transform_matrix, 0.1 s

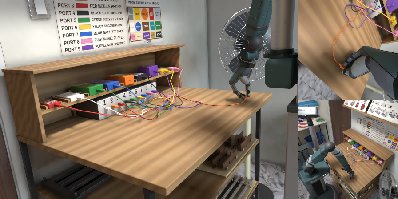R 299 390 809, 26 -31 -91, -3 94 -33, 5, tips 15 35 124, 24 56 125, 6 55 126. Base. Camera -840 6 1117, 75 61 -25, 61 -79 -8
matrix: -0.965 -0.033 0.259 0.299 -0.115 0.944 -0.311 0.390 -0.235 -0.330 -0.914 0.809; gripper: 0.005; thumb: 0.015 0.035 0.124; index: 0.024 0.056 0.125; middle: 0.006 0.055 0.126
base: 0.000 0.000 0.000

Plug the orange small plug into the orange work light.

matrix: -0.867 -0.313 0.387 0.309 -0.453 0.818 -0.354 0.395 -0.206 -0.482 -0.852 0.809; gripper: 0.000; thumb: 0.017 0.047 0.121; index: 0.023 0.050 0.123; middle: 0.006 0.050 0.123
